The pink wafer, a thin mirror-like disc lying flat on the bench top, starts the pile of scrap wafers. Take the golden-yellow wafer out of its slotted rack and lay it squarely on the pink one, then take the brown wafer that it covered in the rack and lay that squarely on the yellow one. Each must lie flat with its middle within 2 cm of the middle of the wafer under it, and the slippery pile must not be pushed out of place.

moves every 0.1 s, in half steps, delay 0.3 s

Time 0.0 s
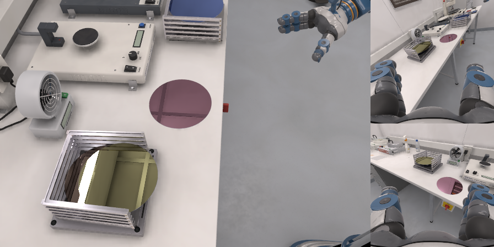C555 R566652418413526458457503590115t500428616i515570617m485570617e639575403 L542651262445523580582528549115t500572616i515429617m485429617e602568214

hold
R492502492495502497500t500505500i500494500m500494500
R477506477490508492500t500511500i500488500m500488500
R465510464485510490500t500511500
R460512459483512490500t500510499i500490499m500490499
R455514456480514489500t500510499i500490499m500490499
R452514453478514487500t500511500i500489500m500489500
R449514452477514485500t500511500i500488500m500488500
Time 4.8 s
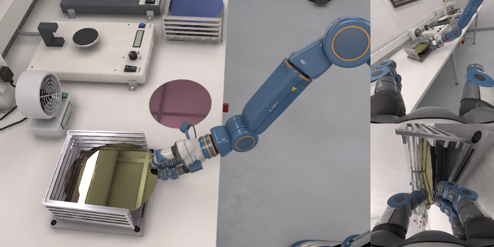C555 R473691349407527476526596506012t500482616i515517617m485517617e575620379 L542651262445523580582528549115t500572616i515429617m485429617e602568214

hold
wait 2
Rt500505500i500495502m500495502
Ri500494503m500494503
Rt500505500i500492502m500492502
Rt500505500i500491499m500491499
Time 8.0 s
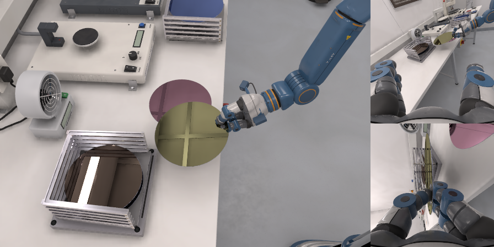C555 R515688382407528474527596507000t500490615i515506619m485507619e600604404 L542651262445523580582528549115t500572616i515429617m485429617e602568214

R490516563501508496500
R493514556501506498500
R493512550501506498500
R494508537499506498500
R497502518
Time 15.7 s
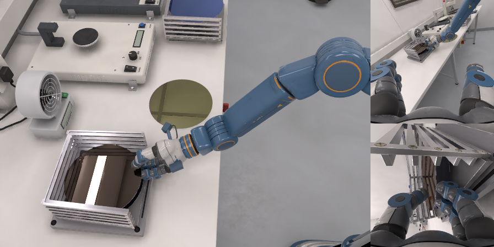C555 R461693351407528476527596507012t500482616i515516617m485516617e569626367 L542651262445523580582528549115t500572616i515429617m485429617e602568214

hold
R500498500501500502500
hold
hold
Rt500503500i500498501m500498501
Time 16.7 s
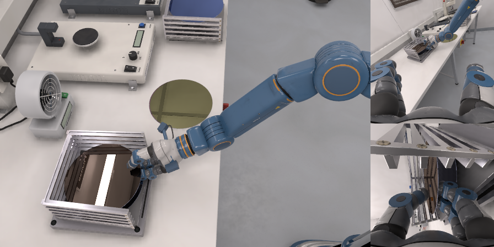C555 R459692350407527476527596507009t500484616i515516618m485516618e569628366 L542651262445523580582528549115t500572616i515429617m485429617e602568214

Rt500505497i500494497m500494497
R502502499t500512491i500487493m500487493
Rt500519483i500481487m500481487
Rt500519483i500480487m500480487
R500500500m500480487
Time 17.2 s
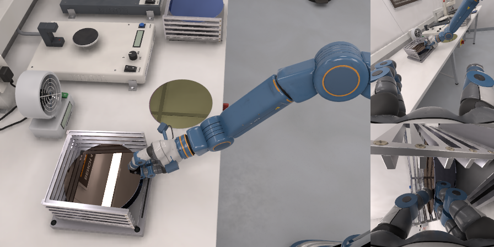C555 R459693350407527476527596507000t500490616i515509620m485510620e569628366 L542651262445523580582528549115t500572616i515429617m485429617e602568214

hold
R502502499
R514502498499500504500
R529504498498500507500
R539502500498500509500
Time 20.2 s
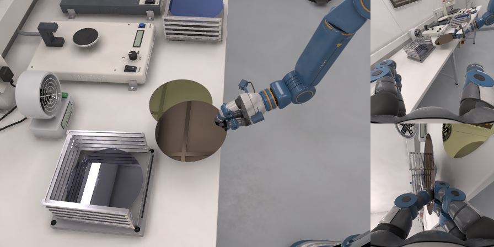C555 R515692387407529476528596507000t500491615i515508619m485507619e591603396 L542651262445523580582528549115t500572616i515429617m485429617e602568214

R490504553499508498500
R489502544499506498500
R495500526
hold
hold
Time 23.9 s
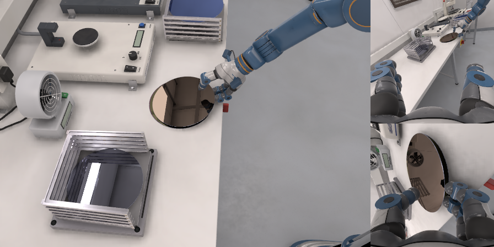C555 R509702421427567488566574511045t500465616i515532617m485532617e587608393 L542651262445523580582528549115t500572616i515429617m485429617e602568214

R519482503i500514499m500510499e508478498
R519466501m500506499e512468497
R518450503499500502500i500502500m500498500
R518446503499500504500i500495500m500495500
R513440503500500506500i500493501m500495501
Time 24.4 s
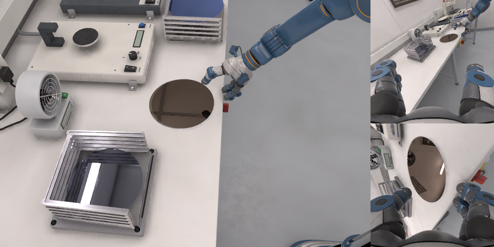C555 R514698422427567488566574511076t500453616i515552617m485551617e590603394 L542651262445523580582528549115t500572616i515429617m485429617e603568214

R510438499498500509500
R506440500498500509500
R504446501498500509500i500498500
R504450501498498509500m500499500
R504456501498498509500
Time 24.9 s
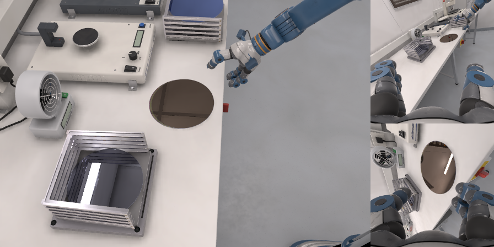C555 R518682422423563488562578510073t500452616i515548617m485548617e596591393 L542651262445523580582528549115t500572616i515429617m485429617e602568214

R504472501
R502490499499500502500
hold
hold
hold
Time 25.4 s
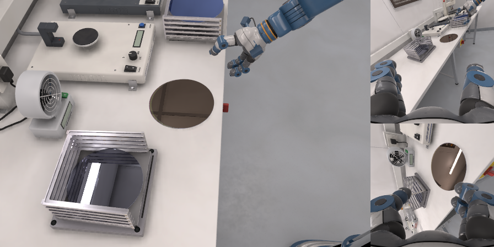C555 R519672422419558487557582510072t500452616i515547617m485547617e601584392 L542651262445523580582528549115t500572616i515429617m485429617e602568214

hold
hold
hold
hold
hold
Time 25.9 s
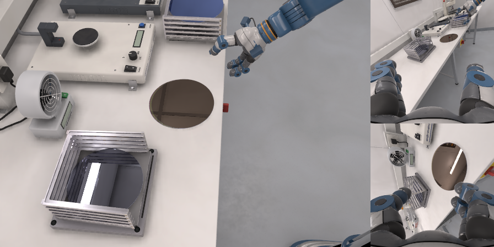C555 R519672422419557487556582509072t500452616i515547617m485547617e601584392 L542651262445523580582528549115t500572616i515429617m485429617e602568214

hold
hold
hold
hold
hold
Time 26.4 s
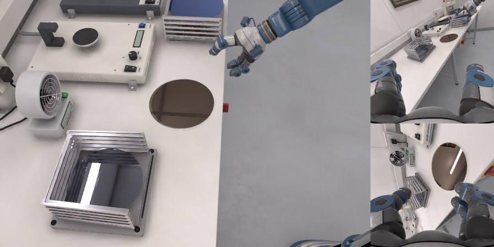C555 R519672422419557487556582509072t500452616i515547617m485547617e601584392 L542651262445523580582528549115t500572616i515429617m485429617e602568214

done
